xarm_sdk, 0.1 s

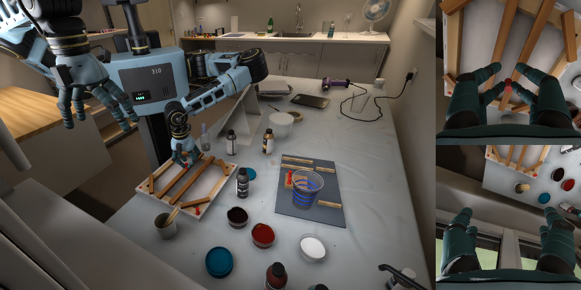R 509 -123 407, 0 0 -100, 50 87 0, 112, tips 19 -66 131, 19 66 131, -19 66 131, -19 -66 131. L 332 64 89, -7 5 -100, 52 86 1, 22, tips 18 19 131, 19 -19 131, -19 -10 129, -19 10 129. Base. Camera 972 -19 602, -78 26 -57, 35 93 -6
right.set_servo_cartesian([509.5, -123.5, 407.0, -179.9, 0.2, 150.0])
right.set_gripper_position(850)
right.move_thumb(18.6, -65.9, 131.1)
right.move_index(18.6, 65.7, 131.2)
right.move_middle(-18.6, 65.7, 131.2)
right.move_ring(-18.6, -65.7, 131.2)
left.set_servo_cartesian([332.2, 63.6, 89.4, 179.6, -4.8, 148.9])
left.set_gripper_position(167)
left.move_thumb(18.1, 19.3, 131.5)
left.move_index(18.6, -18.8, 131.0)
left.move_middle(-18.6, -9.9, 128.9)
left.move_ring(-18.6, 10.1, 129.1)
base.move(0.0, 0.0, 0.0)

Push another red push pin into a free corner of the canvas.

right.set_servo_cartesian([509.4, -123.9, 406.9, -179.9, 0.3, 150.0])
left.set_servo_cartesian([319.0, -3.7, 76.0, 180.1, -4.1, 152.3])
left.set_gripper_position(169)
left.move_thumb(18.1, 19.5, 131.5)
left.move_index(18.6, -19.3, 131.2)
left.move_middle(-18.6, 10.6, 118.0)
left.move_ring(-18.6, -10.6, 118.2)
base.move(0.1, 0.1, 0.0)
